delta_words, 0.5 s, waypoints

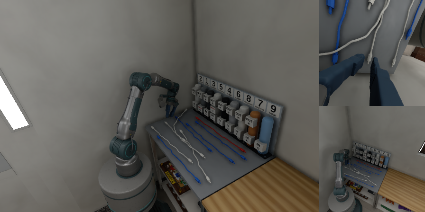R -36 790 1268, -28 95 -14, -86 -31 -40, 21. Base. Camera 867, -6 48 88, 99 13 0

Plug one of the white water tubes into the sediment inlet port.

R left 1 down 7 away 9 tipaway 1 ccw 1 B500500500
